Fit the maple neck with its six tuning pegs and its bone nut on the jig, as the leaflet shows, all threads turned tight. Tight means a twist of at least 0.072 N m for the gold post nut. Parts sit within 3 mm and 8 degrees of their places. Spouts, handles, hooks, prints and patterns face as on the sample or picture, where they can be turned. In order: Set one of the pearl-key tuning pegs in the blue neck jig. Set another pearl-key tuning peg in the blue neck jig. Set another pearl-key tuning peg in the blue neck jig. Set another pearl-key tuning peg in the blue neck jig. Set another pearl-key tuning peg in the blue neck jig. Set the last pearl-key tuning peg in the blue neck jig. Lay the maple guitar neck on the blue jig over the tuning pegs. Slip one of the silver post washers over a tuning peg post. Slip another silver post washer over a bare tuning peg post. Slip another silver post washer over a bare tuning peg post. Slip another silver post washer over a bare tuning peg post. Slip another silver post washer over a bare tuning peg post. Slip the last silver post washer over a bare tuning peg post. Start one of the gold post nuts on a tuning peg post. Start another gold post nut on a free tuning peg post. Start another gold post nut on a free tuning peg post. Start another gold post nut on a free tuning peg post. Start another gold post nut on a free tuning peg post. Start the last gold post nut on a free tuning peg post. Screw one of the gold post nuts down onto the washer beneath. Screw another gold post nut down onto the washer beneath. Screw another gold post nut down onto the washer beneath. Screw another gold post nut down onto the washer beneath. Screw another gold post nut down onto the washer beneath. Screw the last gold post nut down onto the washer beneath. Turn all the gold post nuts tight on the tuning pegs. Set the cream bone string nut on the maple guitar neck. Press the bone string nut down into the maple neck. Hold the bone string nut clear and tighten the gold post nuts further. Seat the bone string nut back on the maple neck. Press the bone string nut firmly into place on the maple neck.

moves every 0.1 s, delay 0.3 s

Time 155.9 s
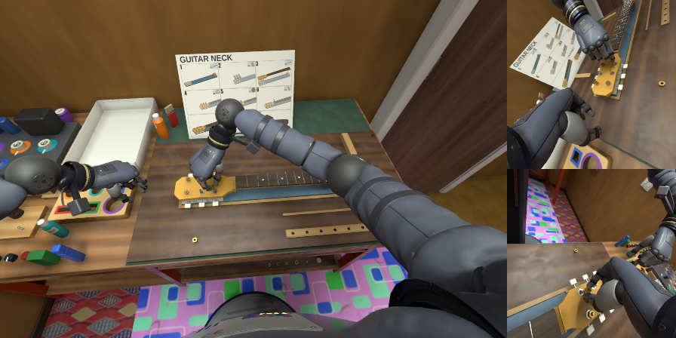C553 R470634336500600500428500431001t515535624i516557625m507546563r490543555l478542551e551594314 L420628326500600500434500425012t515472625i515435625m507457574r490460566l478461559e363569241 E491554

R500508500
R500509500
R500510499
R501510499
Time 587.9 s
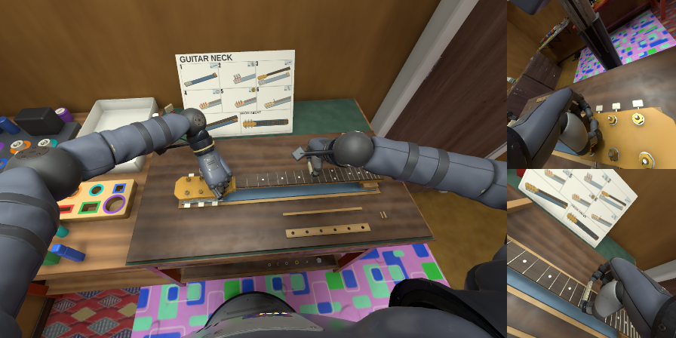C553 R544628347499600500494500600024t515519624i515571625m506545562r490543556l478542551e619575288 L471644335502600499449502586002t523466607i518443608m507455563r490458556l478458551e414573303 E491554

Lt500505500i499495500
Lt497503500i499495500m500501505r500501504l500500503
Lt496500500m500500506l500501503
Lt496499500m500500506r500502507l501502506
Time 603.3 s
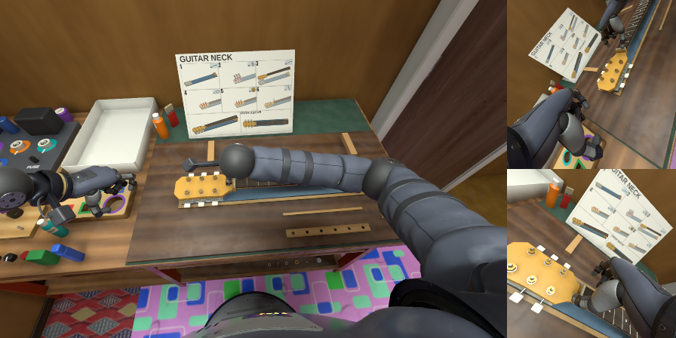C553 R486632343499600500494500600030t557538618i518610620m504556610r489541590l478538571e569594312 L415622318500600500448500415037t515489612i515418613m507457574r490460566l478461559e360552234 E491554

Rt491509494i501500500m500506495r500513491
Rt497493506i494479517m499480512r500494504l499502497
Rt495478513i491445528m500433515r502457516l502483511
Rt484465512i492422520m501405482r505415497l512441511
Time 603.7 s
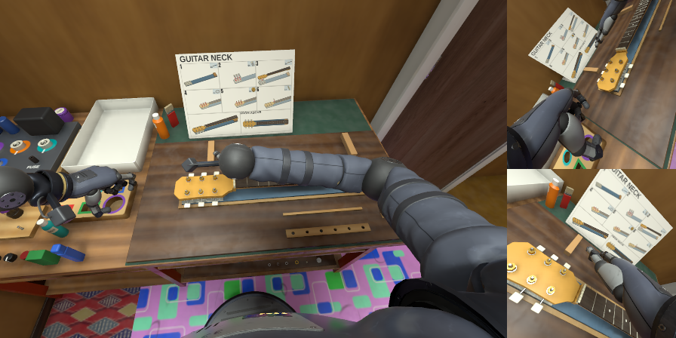C553 R486632343499600500494500600026t559603574i526641600m504647608r483638605l458618590e569594312 L415622318500600500448500415037t515489612i515418613m507457574r490460566l478461559e360552234 E491554

Rt472457503i498432506m502425456r506417460l518424481
Rt472464495m501466458r505451451l515444460
Rt481477494i501487497r502487469l509480463
Rt492490496i500495499m501498493l503498484
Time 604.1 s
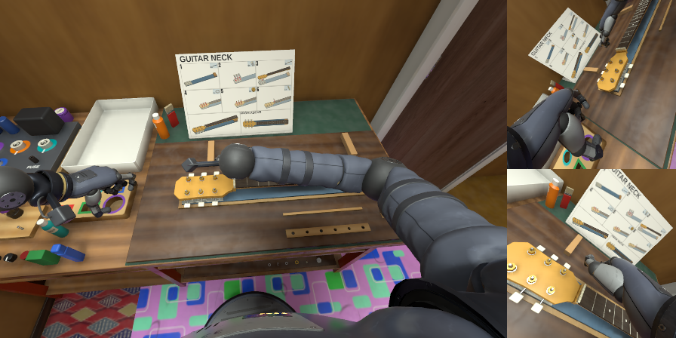C553 R486632343499600500494500600000t547576588i516573629m505560610r487568613l466576603e569594312 L415622318500600500448500415037t515489612i515418613m507457574r490460566l478461559e360552234 E491554

Rt496498497m501500495r500500494l501500495
R500501499502500501500t498498497m500500496e502498500
R500502498506500502500t497499498i500498500e505500498
R501503497511500504500i499500500
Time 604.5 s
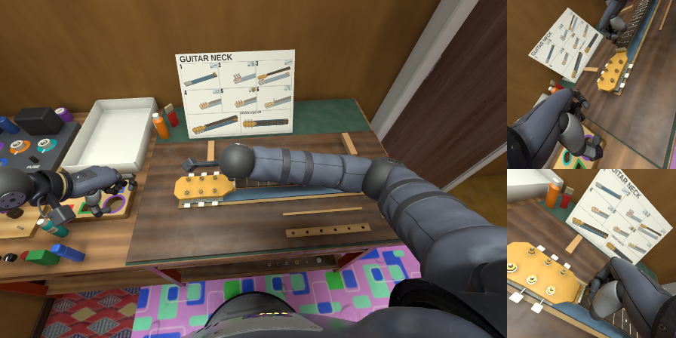C553 R486632343499600500494500600000t524545582i517548625m506543576r490540570l477538560e569594312 L415622318500600500448500415037t515489612i515418613m507457574r490460566l478461559e360552234 E491554

R502505496515500505500
R502505496517500506500i500501500
R502506495516500506500
R501507496512500505500
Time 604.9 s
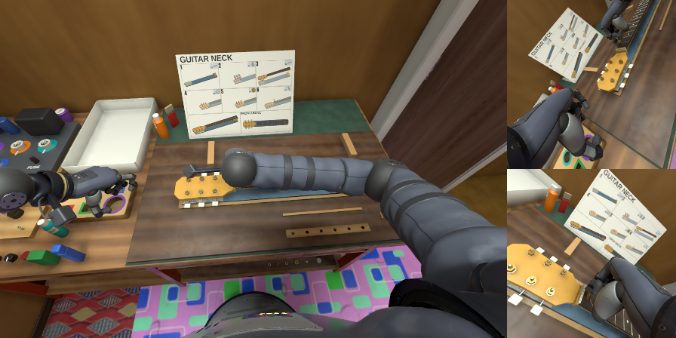C553 R486633343495599515494485599000t521544580i517547624m506543574r490540566l478538560e572596310 L415622318500600500448500415037t515489612i515418613m507457574r490460566l478461559e360552234 E491554

R501508498507500503500e504503496
R500509499i500502501
R500509501
R500510500
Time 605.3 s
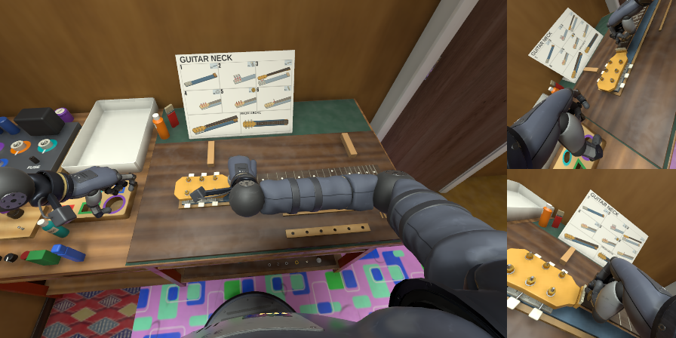C553 R486635342488594531495468595000t521544580i518546624m506543574r490540566l478538560e575600307 L415622318500600500448500415037t515489612i515418613m507457574r490460566l478461559e360552234 E491554

R501511500
R501514500i499501500
R501517501i499501500
R501518501
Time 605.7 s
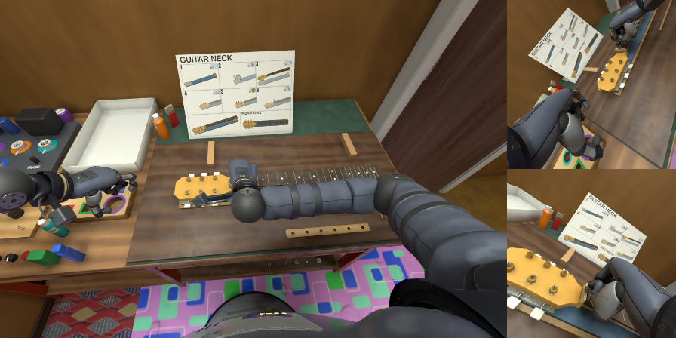C553 R486637342487593534496466594000t521544580i518547624m506543574r490540566l478538560e575600307 L415622318500600501448500415037t515489612i515418613m507457574r490460566l478461559e360552234 E491554

Ri500501500
hold
hold
hold
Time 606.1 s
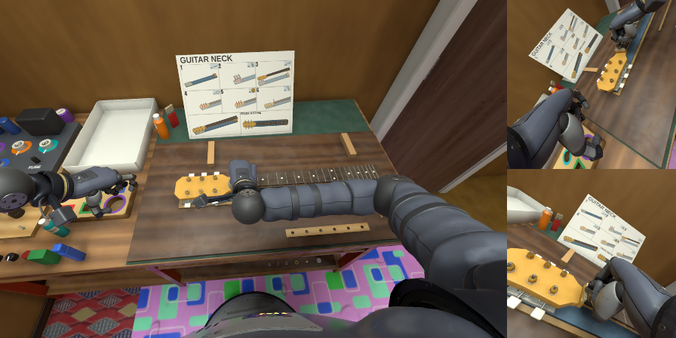C553 R486637343487593535496464593000t521544580i517547624m506543574r490540566l478538560e575601307 L415622318500600501448501415037t515489612i515418613m507457574r490460566l478461559e360552235 E491554

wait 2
Ri499502501
R501516501
R501512501
R501506501i499503501
R501500502497500498500
R501494502495500498500
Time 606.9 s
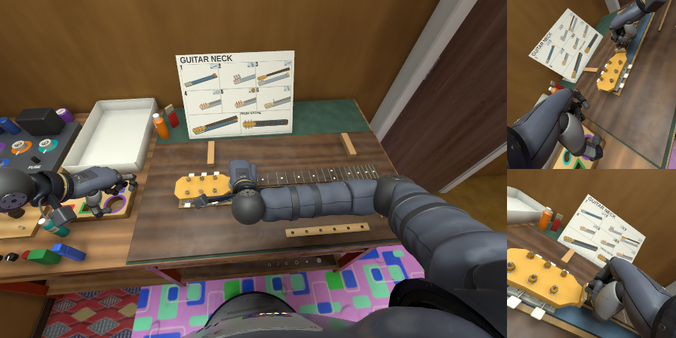C553 R486637343487593535496465593000t521544580i517548624m506543574r490540566l478538560e575601307 L415622318500600501448501415037t515489612i515418613m507457574r490460566l478461559e360552235 E491554

R500492503490500496500i500501500e495490510
R499492503486500495500i500498499e491487513
R498494503484500494500
R498495502484500494500i500498499
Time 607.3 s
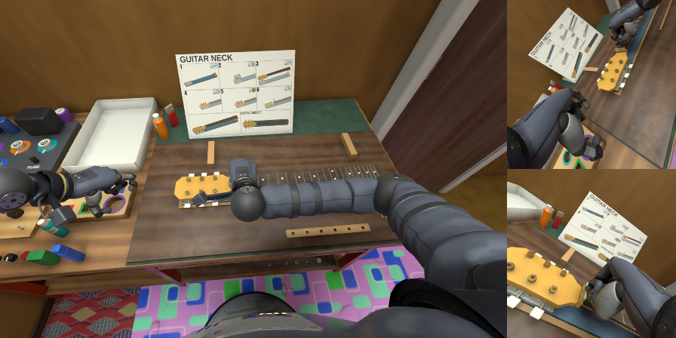C553 R487635342490596526495473596000t521544580i517550625m506543574r490540566l478538560e574598308 L415622318500600500448500415037t515489612i515418613m507457574r490460566l478461559e360552234 E491554

R498496502486500495500i500499500
R499497501490500497500
hold
R500501500
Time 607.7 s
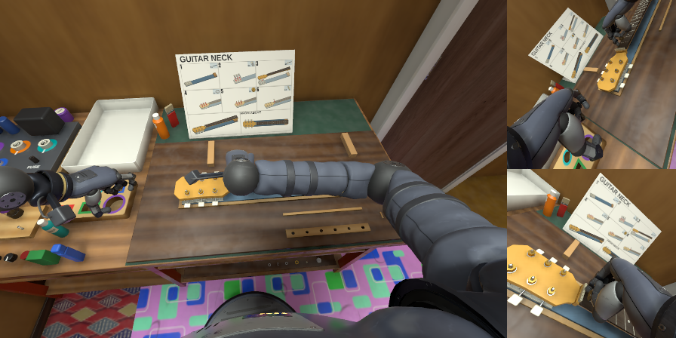C553 R486632342497600506494493600000t521544580i517548624m506543574r490540566l478538560e570594312 L415622318500600500448500415037t515489612i515418613m507457574r490460566l478461559e360552234 E491554

hold
hold
hold
hold
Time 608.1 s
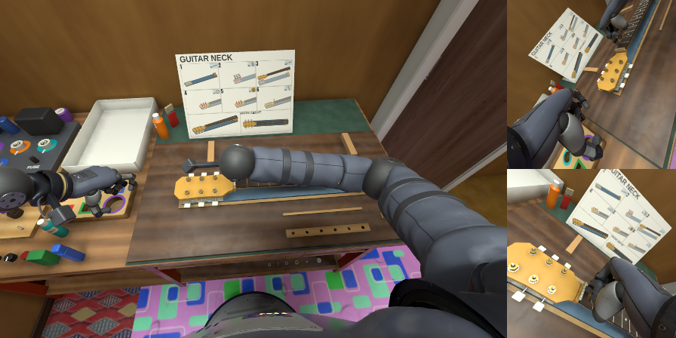C553 R486632342499600500494500600000t521544580i517548624m506543574r490540566l478538560e569594312 L415622318500600500448500415037t515489612i515418613m507457574r490460566l478461559e360552234 E491554

Rt500500504i499505502
Rt499496522i498521504
Rt496476540i497541503
Rt495452538i499545500
Rt496449519i500539495l501501500
Rt498469502
Rt499486497
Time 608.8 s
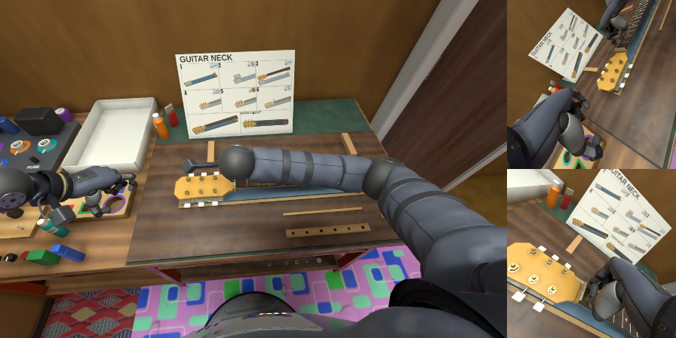C553 R486632342499600500494500600013t518532613i515576629m506543574r490540566l478538560e569594312 L415622318500600500448500415037t515489612i515418613m507457574r490460566l478461559e360552234 E491554

hold
hold
hold
hold
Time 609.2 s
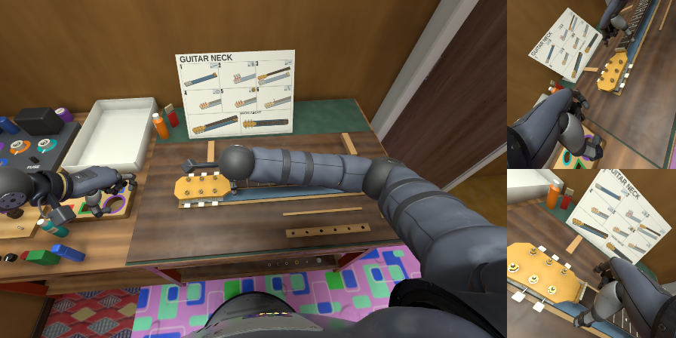C553 R486632342499600500494500600070t515488623i515603625m506543574r490540566l479539560e569594312 L415622318500600500448500415037t515489612i515418613m507457574r490460566l478461559e360552234 E491554

hold
Rt500502501i500499500
R501503500t500514502i500491501
R501505500t500516501i500488500
R501505500t501512500i500493499
R500505500i500497498
R500506500t500505498i500492499
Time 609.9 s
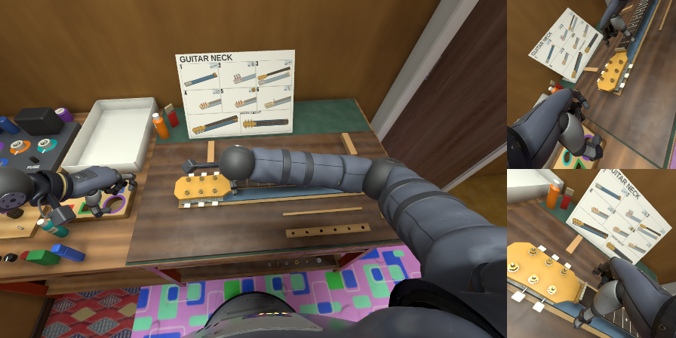C553 R486633342499600500494500600054t515499626i515593627m506543574r490540566l479539560e569594312 L415622318500600500448500415037t515489612i515418613m507457574r490460566l478461559e360552234 E491554

R500507500t500505500i500495500
R500507500t500506500i500495500
R500507500i500498500
R501507500t500504500i500495500m500500498r500500498l500500498
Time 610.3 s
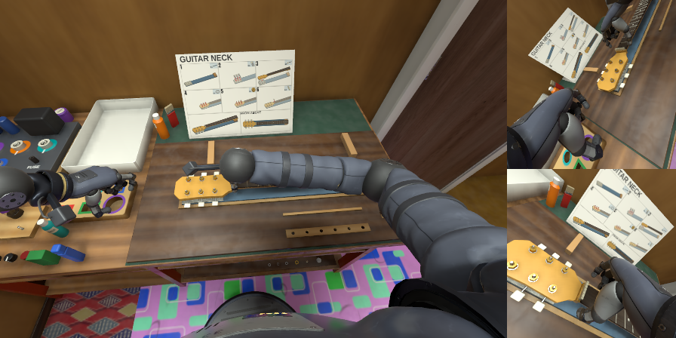C553 R486635343499600500494500600042t515507624i515584625m506543574r490540566l479539560e569595312 L415622318500600500448500415037t515489612i515418613m507457574r490460566l478461559e360552234 E491554

R501506500t500501500i500499500m501500500r500500499l501500500
R500506500t500504500i500496500m500500499r500500498l500500499
R500505500t500501500i500501500m500500501r500500501l500500501
R500504500
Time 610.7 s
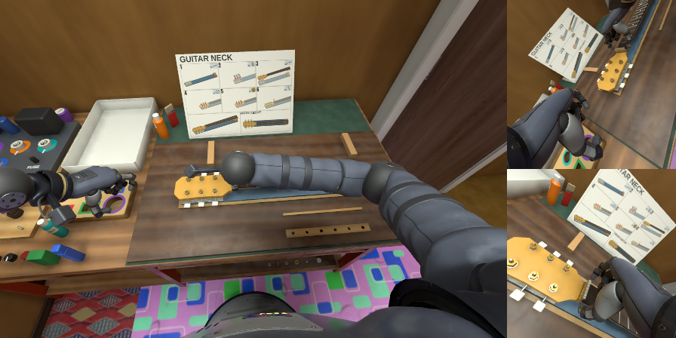C553 R486637343499600500494500600036t515511624i515581625m506543573r490540565l479539559e569596311 L415622318500600500448500415037t515489612i515418613m507457574r490460566l478461559e360552234 E491554

R500504500
hold
hold
Rt500504500i500496500
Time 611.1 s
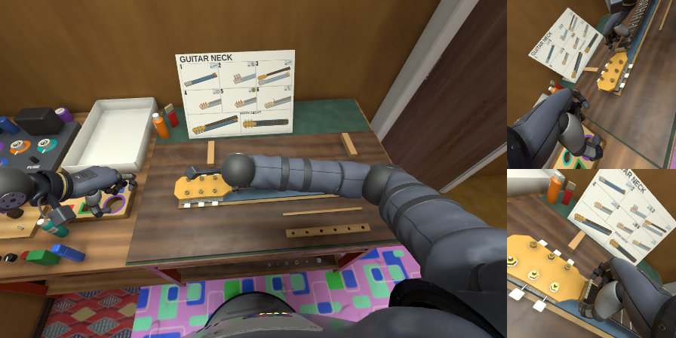C553 R486639343499600500494500600035t515513624i515581625m506543574r490540566l478539560e569597310 L415622318500600500448500415037t515489612i515418613m507457574r490460566l478461559e360552234 E491554

Rt500505500i500495500
Ri500495500
Rt500504500i500495500
Rt500504500i500495500
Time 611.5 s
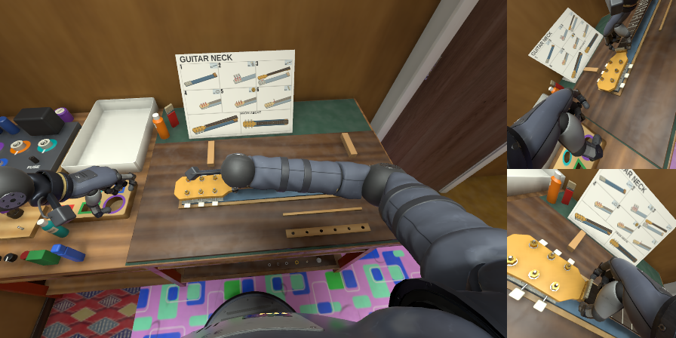C553 R486639343499600500494500600030t515515624i515578625m506543574r490540566l478539560e569597310 L415622318500600500448500415037t515489612i515418613m507457574r490460566l478461559e360552234 E491554

Ri500495500
Rt499500500i500499500
Rt500503499i500496499m500500498r500500498l501500499
Rm500500497r500500497l501500497
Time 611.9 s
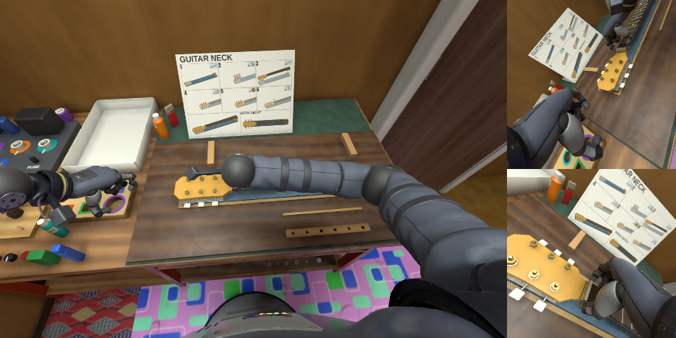C553 R486639343499600500494500600025t515518624i515574626m506543574r490540566l478539560e569597310 L415622318500600500448500415037t515489612i515418613m507457574r490460566l478461559e360552234 E491554

Rt500505499i500495499m500500497r500500497
Rt500505500m500500497r500500497l500500498
Rm500500497r500501498l500501498
Rr500501498
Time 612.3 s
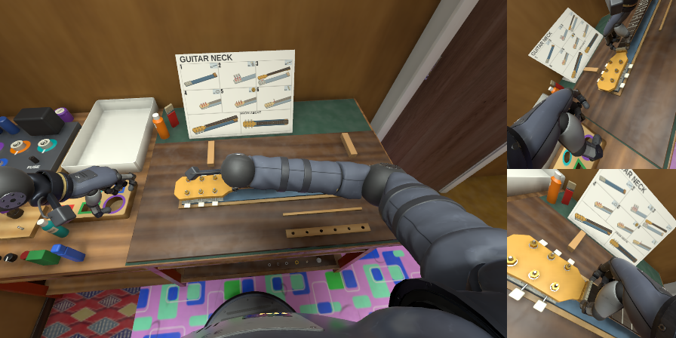C553 R486639343499600500494500600025t515519624i515573625m506543571r490540563l479539557e569597310 L415622318500600500448500415037t515489612i515418613m507457574r490460566l478461559e360552234 E491554

hold
hold
hold
R501500500
hold
